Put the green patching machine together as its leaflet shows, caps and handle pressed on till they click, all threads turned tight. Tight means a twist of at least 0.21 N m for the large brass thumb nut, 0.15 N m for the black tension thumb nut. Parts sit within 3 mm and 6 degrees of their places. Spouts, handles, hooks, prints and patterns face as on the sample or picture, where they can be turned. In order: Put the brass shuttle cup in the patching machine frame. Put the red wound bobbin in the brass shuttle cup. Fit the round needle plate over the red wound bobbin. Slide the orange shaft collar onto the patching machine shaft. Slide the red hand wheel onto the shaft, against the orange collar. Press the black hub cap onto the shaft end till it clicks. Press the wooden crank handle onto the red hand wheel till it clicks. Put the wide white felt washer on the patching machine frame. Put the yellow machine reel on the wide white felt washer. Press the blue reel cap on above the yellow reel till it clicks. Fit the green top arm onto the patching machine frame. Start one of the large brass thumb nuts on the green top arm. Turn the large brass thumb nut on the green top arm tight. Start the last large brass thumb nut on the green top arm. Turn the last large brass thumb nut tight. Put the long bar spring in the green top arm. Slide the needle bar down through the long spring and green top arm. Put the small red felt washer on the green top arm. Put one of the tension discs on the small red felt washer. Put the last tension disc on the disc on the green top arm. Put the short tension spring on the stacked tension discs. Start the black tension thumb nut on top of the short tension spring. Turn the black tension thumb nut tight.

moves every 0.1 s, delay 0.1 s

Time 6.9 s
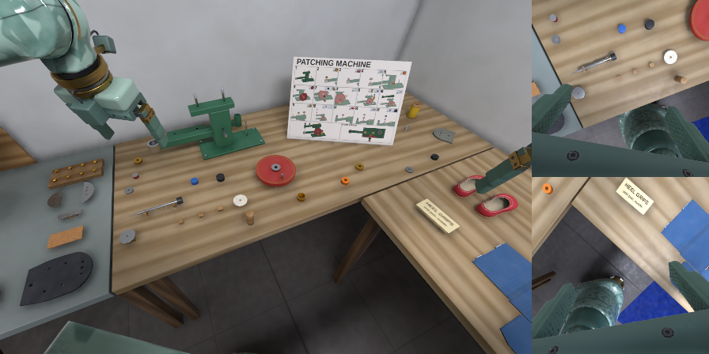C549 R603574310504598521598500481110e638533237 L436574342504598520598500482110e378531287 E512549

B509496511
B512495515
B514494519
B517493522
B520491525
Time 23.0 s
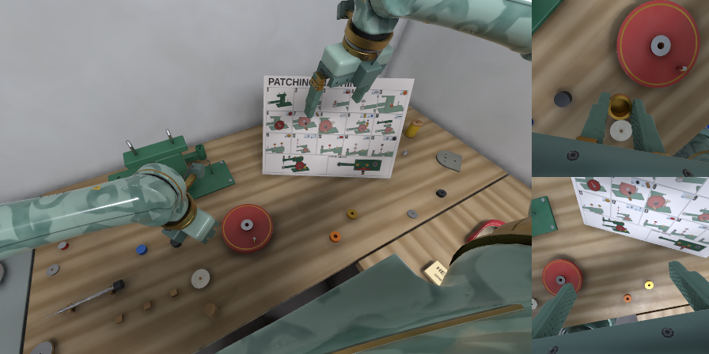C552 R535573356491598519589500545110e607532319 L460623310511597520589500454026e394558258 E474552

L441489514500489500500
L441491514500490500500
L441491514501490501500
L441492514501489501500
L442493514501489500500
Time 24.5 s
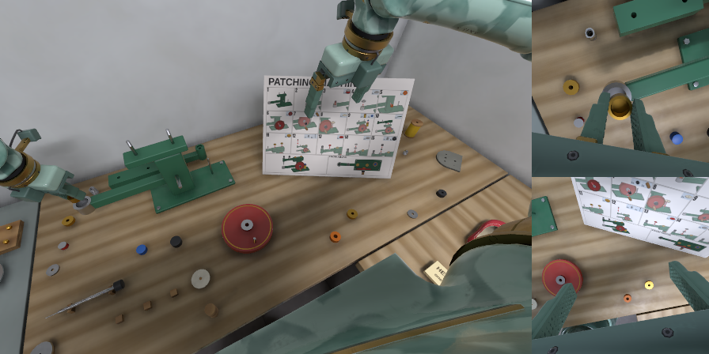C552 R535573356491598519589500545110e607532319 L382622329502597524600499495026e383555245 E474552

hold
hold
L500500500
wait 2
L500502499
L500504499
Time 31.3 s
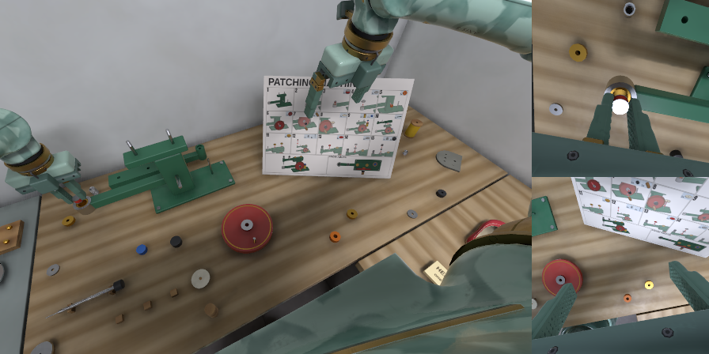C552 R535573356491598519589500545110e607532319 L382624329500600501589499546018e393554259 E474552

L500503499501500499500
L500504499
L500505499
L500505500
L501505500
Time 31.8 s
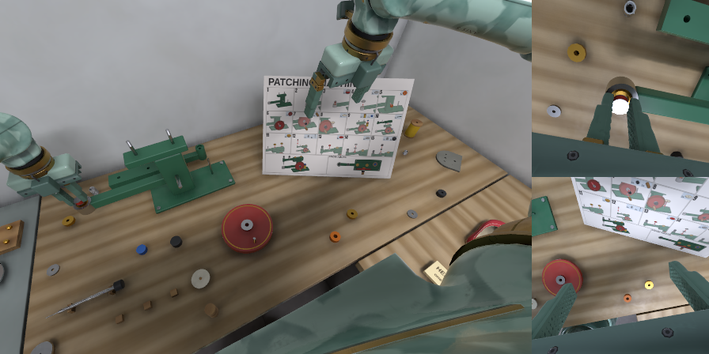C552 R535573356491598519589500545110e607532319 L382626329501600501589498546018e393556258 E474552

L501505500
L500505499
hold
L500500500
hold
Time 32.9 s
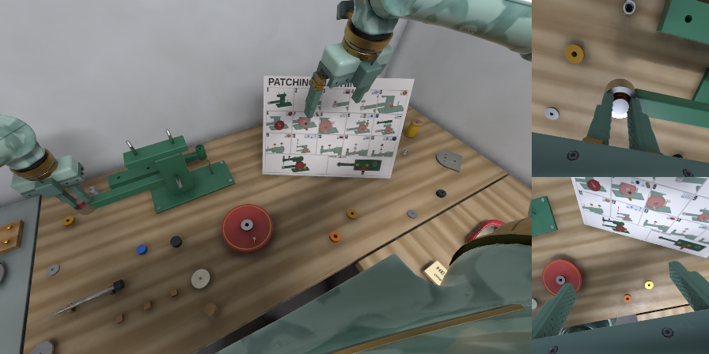C552 R535573356491598519589500545110e607532319 L382627329501600501589498546018e393556259 E474552

L502500497499500500500
L502500497
L501501497
hold
L500501498
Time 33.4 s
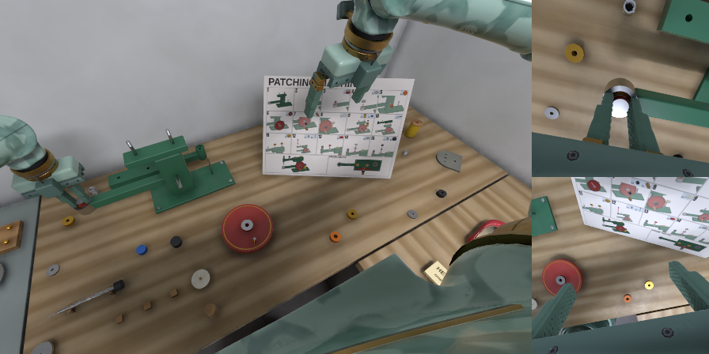C552 R535573356491598519589500545110e607532319 L382628328501600501589499546018e393556258 E474552

L500500499
L499500500
hold
L500499501
L500499502
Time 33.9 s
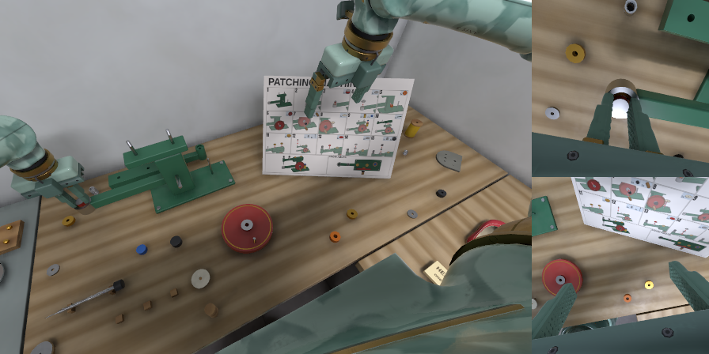C552 R535573356491598519589500545110e607532319 L382628329501600500589499546018e394557259 E474552

hold
L500499501
hold
hold
L501500499
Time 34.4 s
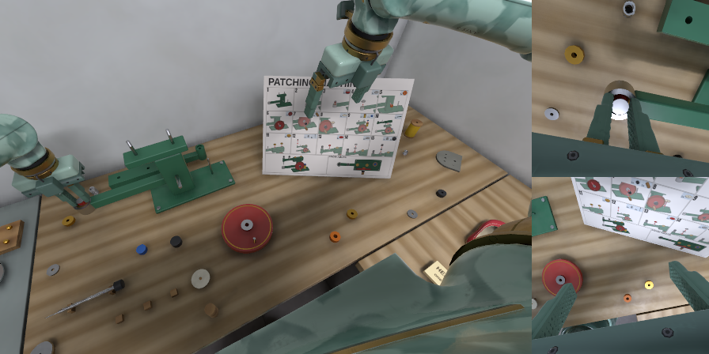C552 R535573356491598519589500545110e607532319 L382628329501600500589499546018e395557260 E474552

L501500498
hold
L500499498
hold
hold
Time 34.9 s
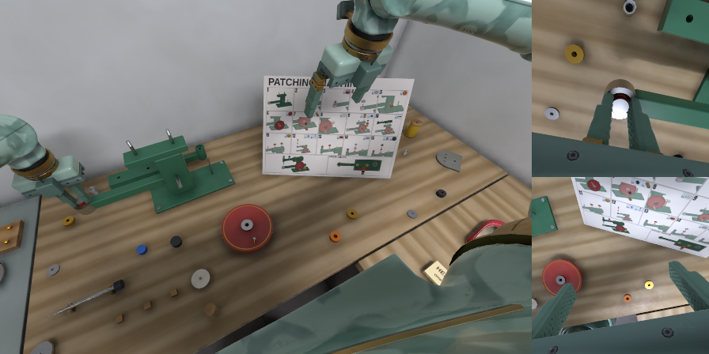C552 R535573356491598519589500545110e607532319 L382628329501600500589499546018e394557259 E474552

hold
hold
hold
L501499499
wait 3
L501500499
L502500498
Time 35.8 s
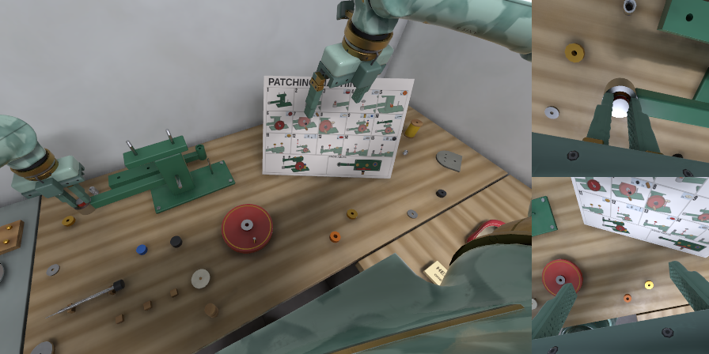C552 R535573356491598519589500545110e607532319 L382628329501600501589499546018e394557259 E474552

hold
L503500497
L501500496
L500500496
L499500497
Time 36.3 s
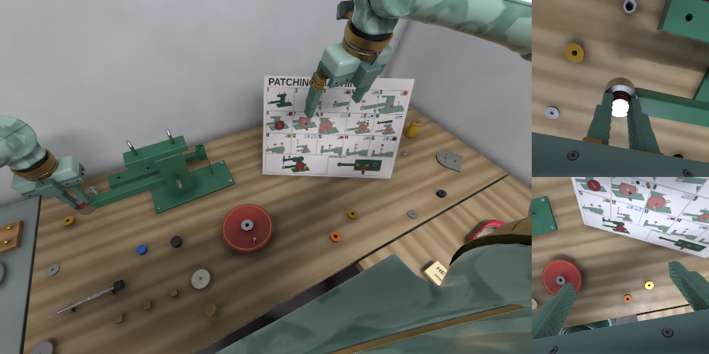C552 R535573356491598519589500545110e607532319 L382627328501600501589499546018e393556258 E474552

L498500499
hold
L499500500
L499500501
hold
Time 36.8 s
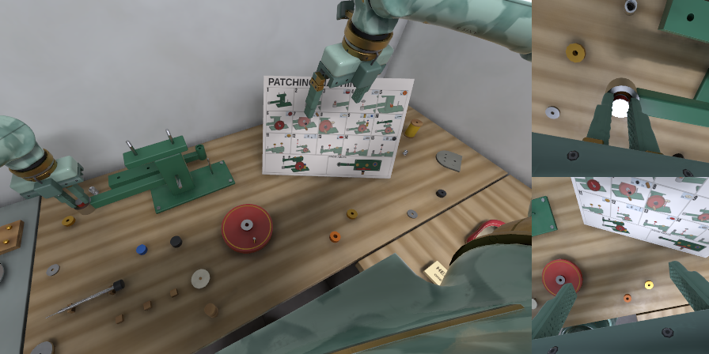C552 R535573356491598519589500545110e607532319 L382628329501600500589499546018e394557259 E474552

L500499502
L501499502
L501499502
L502499501
L502499500
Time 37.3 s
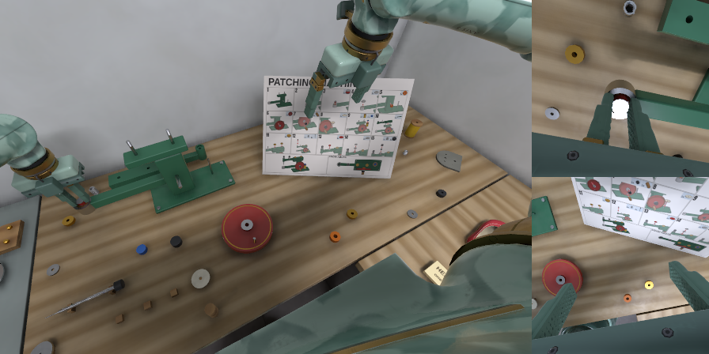C552 R535573356491598519589500545110e607532319 L382628329501600500589499546018e395557260 E474552

L502500499
L501500498
L500500497
hold
hold
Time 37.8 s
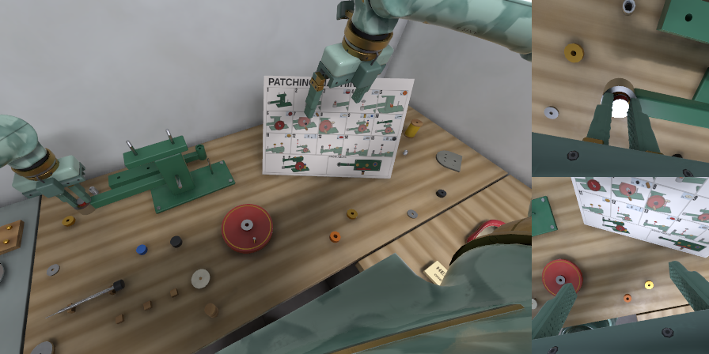C552 R535573356491598519589500545110e607532319 L382628329501600500589499546018e394557259 E474552

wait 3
L500500499
hold
L500501499
hold
L500500500500500500511
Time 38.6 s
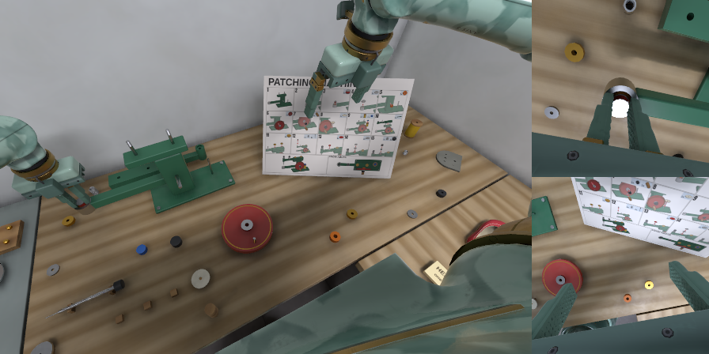C552 R535573356491598519589500545110e607532319 L382628328501600500589499546018e394557259 E474552

hold
hold
hold
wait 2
L501490498
L501480494500500500533
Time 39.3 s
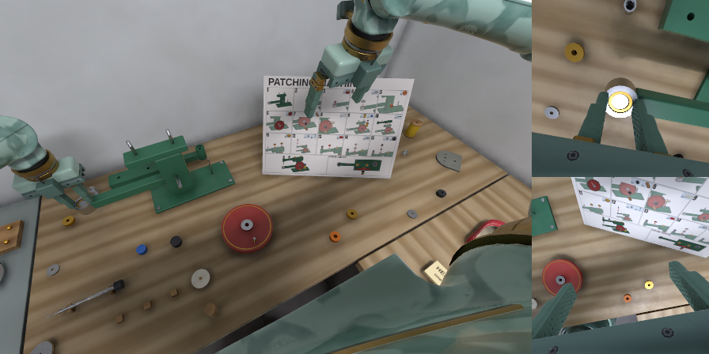C552 R535573356491598519589500545110e607532319 L382628328501600500589499546029e393556258 E474552

L501476480
L502480465
L503488450
L504496442500500499500
L504502439e474493445
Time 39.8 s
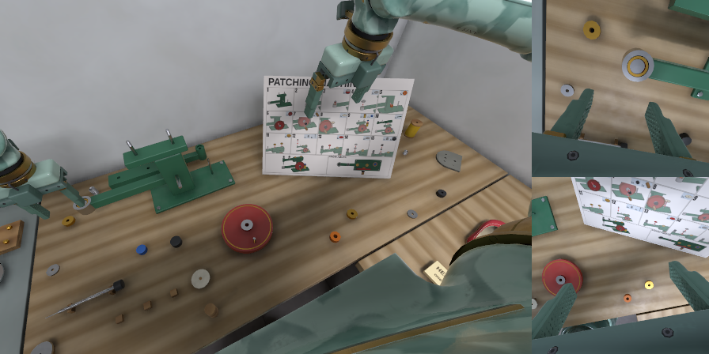C552 R535573356491598519589500545110e607532319 L383618312500600501589499546062e378551238 E474552

L504506439
L505510439
L505513439
L504516440
L504519441
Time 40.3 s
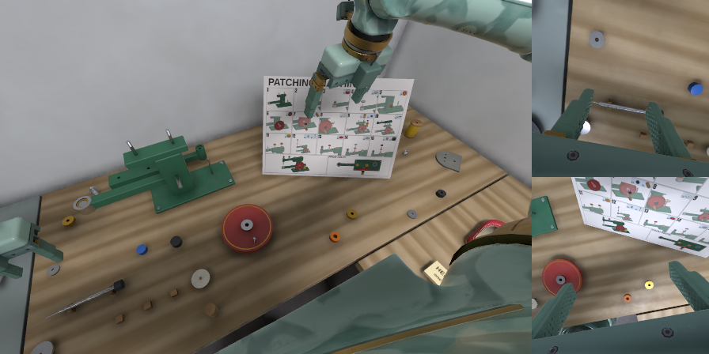C552 R535574356491598519589500545110e607532319 L386623281500600502589499546062e371550209 E474552

L505522444
L504525448
L503526457
L503526467
L502522480500499499500
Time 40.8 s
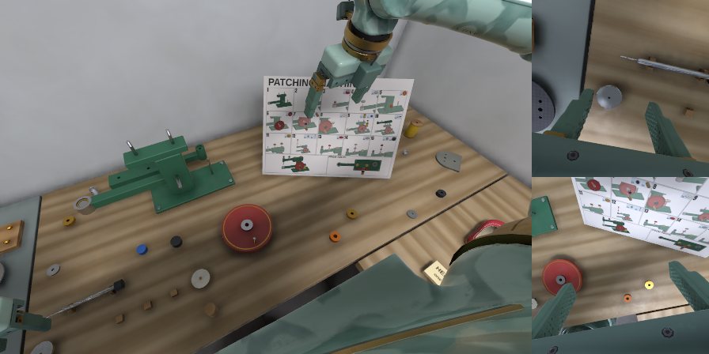C552 R535574356491598519589500545110e607532320 L388636255500600501589499546062e372550191 E474552

L501518490
L500510496500500500500
hold
hold
hold
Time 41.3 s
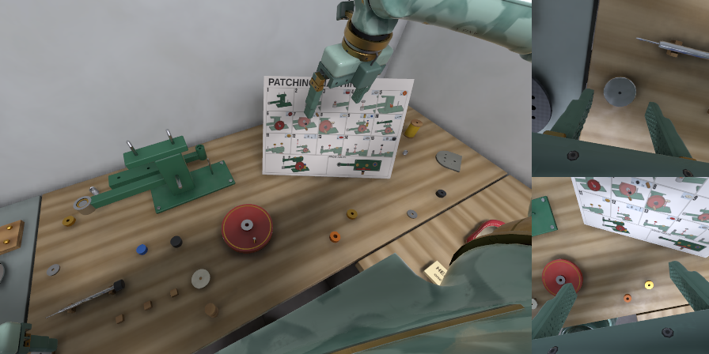C552 R535574356491598519589500545110e607532319 L388642251501600501589499546062e373551190 E474552

hold
hold
L500500501
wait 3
L498504501
L497509501
L498512501
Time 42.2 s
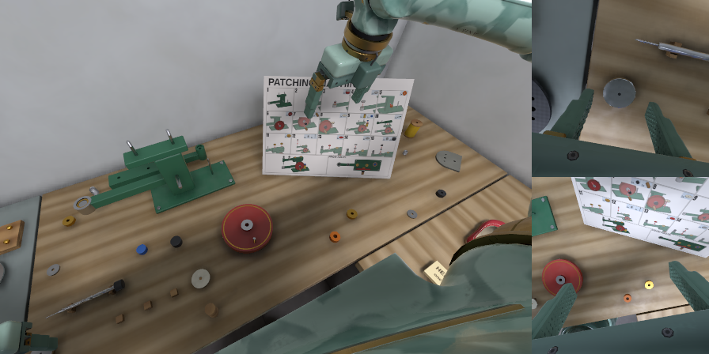C552 R535574356491598519589500545110e607532319 L388643252501600501589499546062e373552191 E474552

L500512500
L500509499
L500506500
L500503500
hold
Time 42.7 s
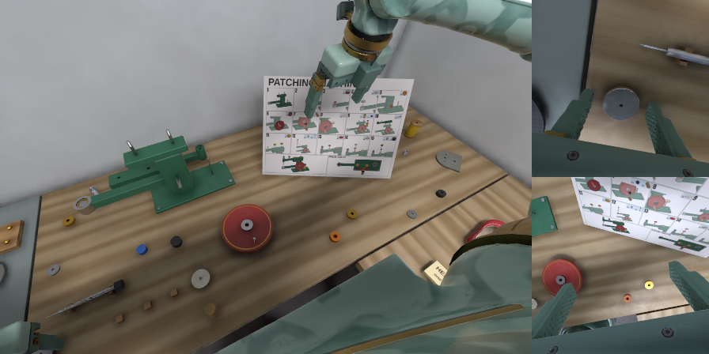C552 R535574356491598519589500545110e607532319 L387648252501600501589499546062e373554193 E474552

L500500499
L501500499500500500460
L500500499500500500460
L500499500500500500460
L500500500500500500490
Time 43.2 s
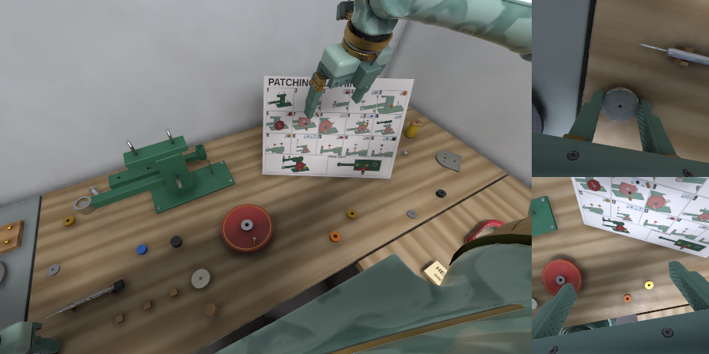C552 R535574356491598519589500545110e607532319 L387649252501600501589499546040e373554193 E474552

L500500500500500500490
L500499500500500500490
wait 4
L500490502
L500479506
L499471518
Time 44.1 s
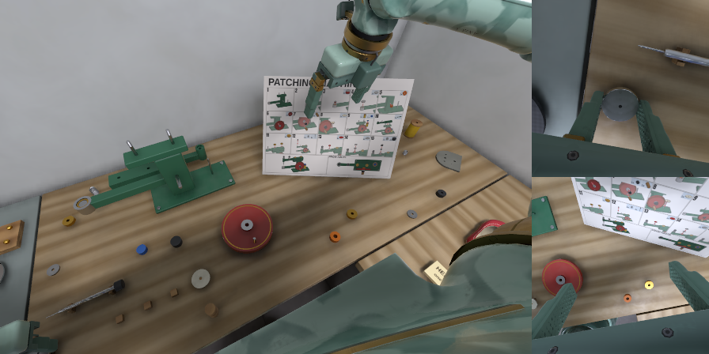C552 R535574356491598519589500545110e607532319 L387644253501600501589499546040e373552192 E474552

L498467531
L497467543e496496530
L497470550
L497474553
L497476555
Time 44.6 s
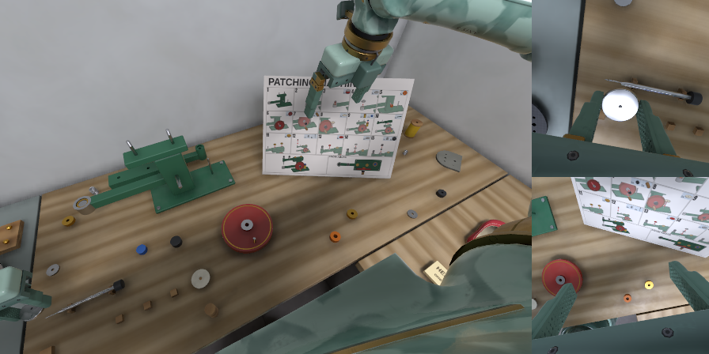C552 R535573356491598519589500545110e607532319 L386628275501600501589498546040e371551207 E474552

L496480556500500501500
L496482557
L497485557
L497487558
L496491558
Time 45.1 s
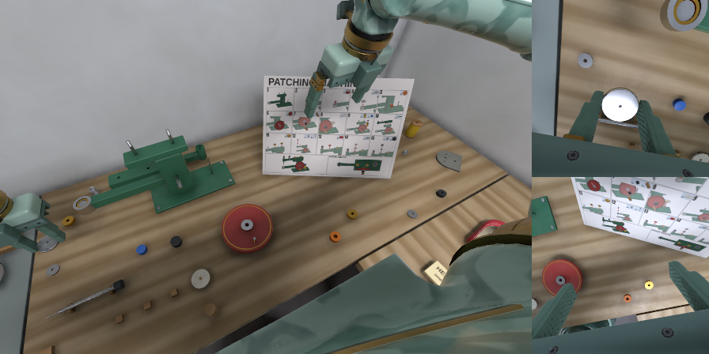C552 R535573356491598519589500545110e607532319 L384619305502600500589498546040e377551235 E474552

L496496555501500501500
L497503548
L497509538
L497514524
L498515512
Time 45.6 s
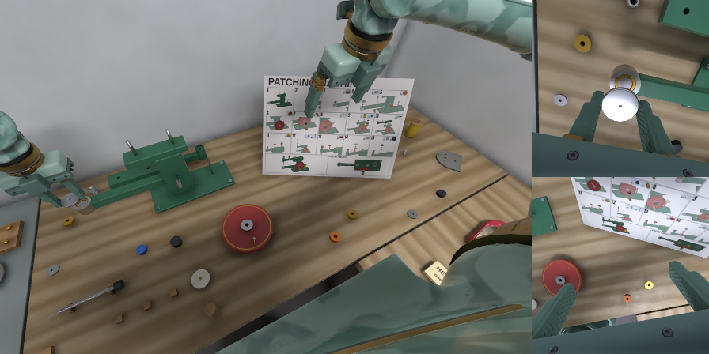C552 R535573356491598519589500545110e607532319 L382621328502600500589498547040e391554257 E474552

L499511504
hold
hold
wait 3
L499500498
hold
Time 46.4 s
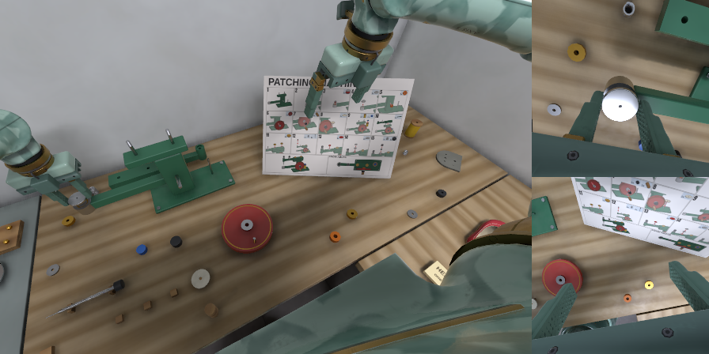C552 R535573356491598519589500545110e607532319 L382624329501600501589499546040e393555258 E474552

hold
hold
L501500500
L501502500
L501504499
L501504499
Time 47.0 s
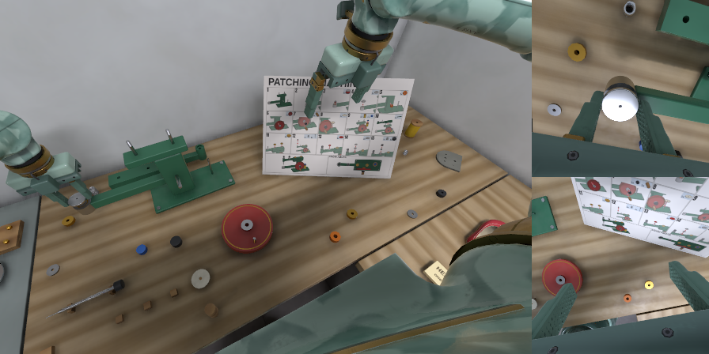C552 R535573356491598519589500545110e607532319 L382625329501600501589499546040e393556258 E474552

L500504499
L500503500
L500503500
L500503500500500501500
L500503499500500501511
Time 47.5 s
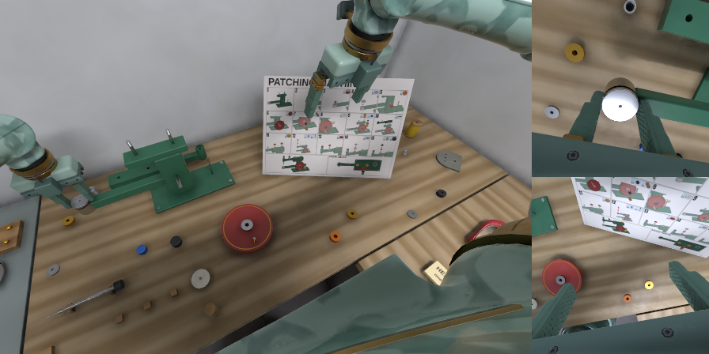C552 R535573356491598519589500545110e607532319 L382628329501600501588499547040e394557259 E474552

hold
hold
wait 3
L501494499
L501489499500500500460
L500490500500500500460
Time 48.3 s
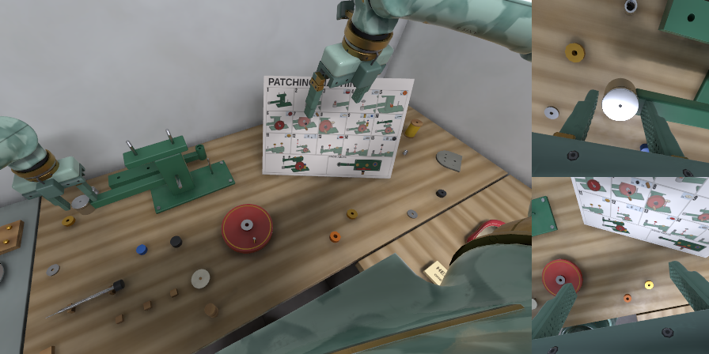C552 R535573356491598519589500545110e607532319 L382627328501600501588499547046e393556258 E474552

L500497500500500500469
L501500500
hold
L500501499
L499502499
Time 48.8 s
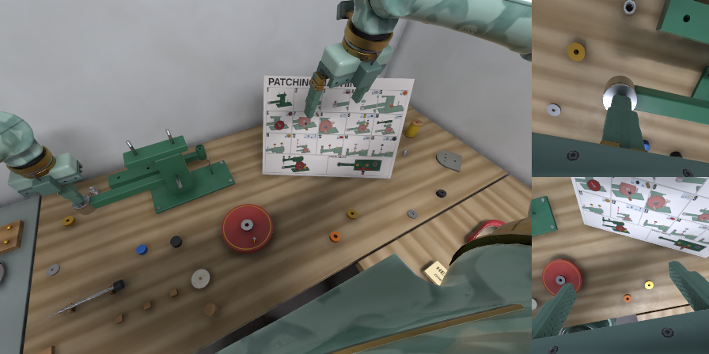C552 R535573356491598519589500545110e607532319 L382625329501600501588499547000e393556258 E474552

L500504500
L500504500
L500505500
L500506499
hold
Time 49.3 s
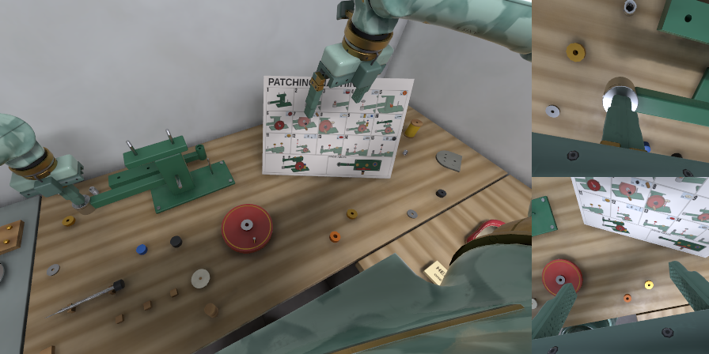C552 R535573356491598519589500545110e607532320 L382627329500600501588499547000e393557259 E474552

hold
L500508499
L500510499
L500511499
L500510500
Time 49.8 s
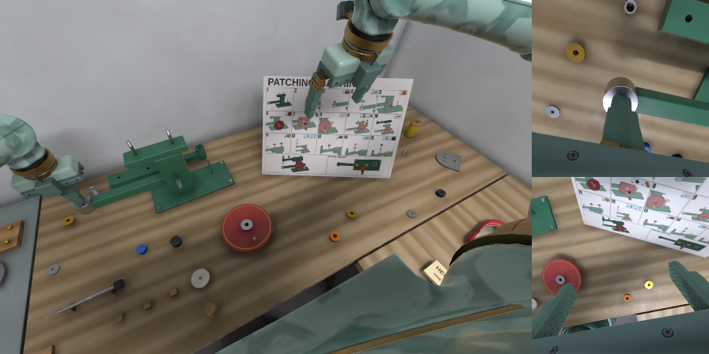C552 R535573356490598519589500545110e607532320 L382627329500600501588499547000e393557259 E474552

hold
hold
R500509495 L500499500e497495499
R502520488499500499460 L500488498
R506531480496500498460 L501470492501500500500
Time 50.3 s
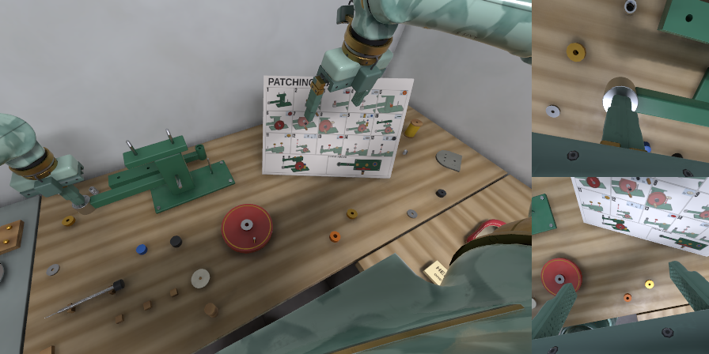C552 R536577353491598518589500545096e609533318 L382625328501600500588499547000e393555258 E474552

R509539473493500497460 L501456483502500501500
R510546468491500496478 L501453473503500501500
R510550467490500495500 L501454466504500501500
R510551467489500495500 L501456461505500502500
R511552467489500495500 L502458457505501502500
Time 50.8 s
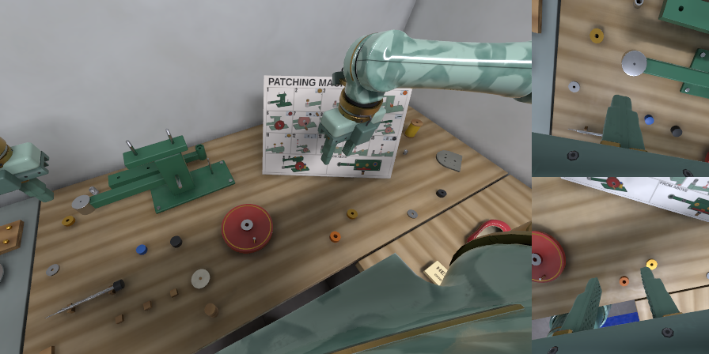C552 R541602338499600502589500545048e611540316 L383602314497600508589499546000e378543238 E474552

R511552468489499494500 L502460455505501502500
R510551469489499494500 L502461455504500502500
R509551471489500495500 L501463455504500502500
R509550472490500496500 L502465456504500501500
R508545477492500496500e489515507 L502470460503500501500
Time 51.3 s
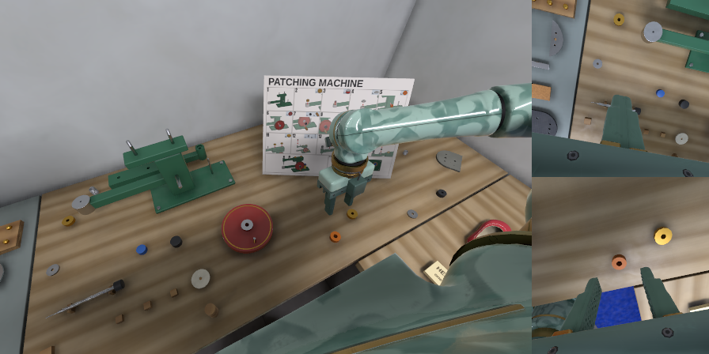C552 R546630322509598482589500546048e608549319 L384582291492598517589499546000e371535212 E474552

R507537483494500497500 L502475467502500501500
R505528489 L501482475
R503520493499500500500 L500488482
R501511497 L500493490
L500497496
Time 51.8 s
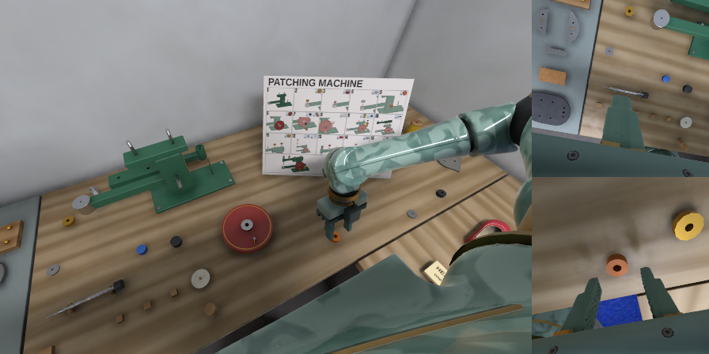C552 R548644317512597477589500546048e604555320 L384574279491598520589499546000e371533200 E474552

hold
hold
hold
hold
R499504500
R498508500
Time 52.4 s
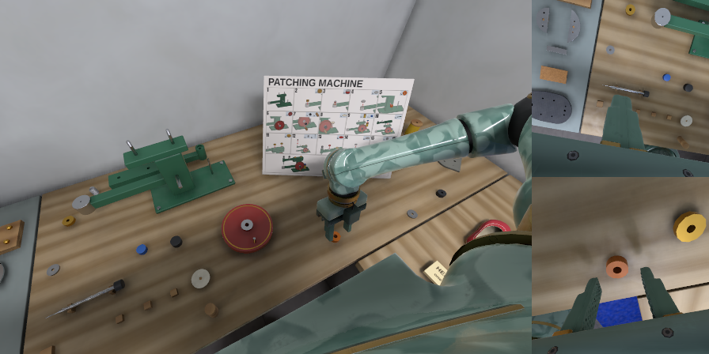C552 R548645317512597477589500546048e604555320 L384573279491598519589499546000e371533200 E474552

R498511499
R499510500
R500508500
R501506500
R501504500
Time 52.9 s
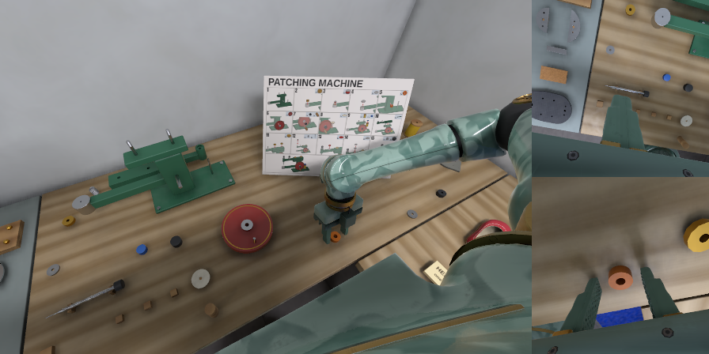C552 R548650317512597477589500546048e602557321 L384573279491598519589499546000e371533200 E474552

R500501500
hold
R500499499500500500460
R500500500500500500460
R500500500500500500464
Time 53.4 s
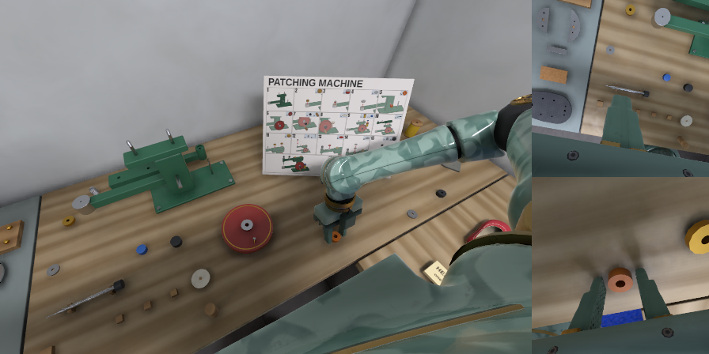C552 R548650317512597477589500546027e602557321 L384573279491598519589499546000e371533200 E474552

hold
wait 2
R496490501
R489480502502500501500
R475476504506501503500
R460477505511502506500
